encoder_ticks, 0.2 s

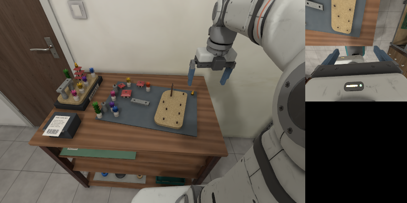R joints 11 -6 109 0 76 -10, 422 -68 326, 3 0 -100, -1 -100 0, 110. Torso joints 437. Camera 5 146 651, 71 -3 -71, -5 -100 0
2169,1974,3283,2049,2917,1934,110,437

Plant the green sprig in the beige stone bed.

2089,1952,3291,2047,2874,2031,110,437
